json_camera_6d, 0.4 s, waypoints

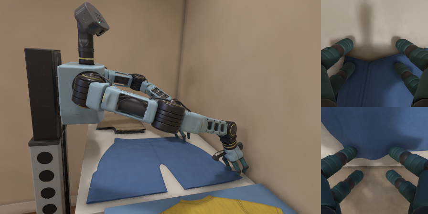R 342 281 867, 34 87 36, -28 -27 92, 38, tips 18 -29 129, 19 25 129, -19 24 129, -19 -24 129. L 136 180 1183, 30 84 45, 52 25 -82, 53, tips 19 34 131, 19 -35 131, -19 -36 131, -19 37 131. Base. Camera 492, 7 -96 -26
{"right": {"position": [0.342, 0.281, 0.867], "rotation": [-0.896, 0.417, -0.152, -0.281, -0.267, 0.922], "gripper": 0.038, "thumb": [0.018, -0.029, 0.129], "index": [0.019, 0.025, 0.129], "middle": [-0.019, 0.024, 0.129], "ring": [-0.019, -0.024, 0.129]}, "left": {"position": [0.136, 0.180, 1.183], "rotation": [0.803, -0.475, 0.361, 0.518, 0.255, -0.817], "gripper": 0.053, "thumb": [0.019, 0.034, 0.131], "index": [0.019, -0.035, 0.131], "middle": [-0.019, -0.036, 0.131], "ring": [-0.019, 0.037, 0.131]}, "base": [0.000, 0.000, 0.000]}

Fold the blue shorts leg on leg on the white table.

{"right": {"position": [0.341, 0.282, 0.873], "rotation": [-0.896, 0.417, -0.150, -0.281, -0.272, 0.921], "gripper": 0.000, "thumb": [0.018, -0.007, 0.125], "index": [0.019, -0.001, 0.122], "middle": [-0.019, -0.001, 0.122], "ring": [-0.019, 0.001, 0.122]}, "left": {"position": [0.139, 0.184, 1.180], "rotation": [0.802, -0.475, 0.361, 0.518, 0.254, -0.817], "gripper": 0.033, "thumb": [0.019, 0.027, 0.131], "index": [0.019, -0.025, 0.130], "middle": [-0.019, -0.026, 0.130], "ring": [-0.019, 0.026, 0.130]}, "base": [0.000, 0.000, 0.000]}
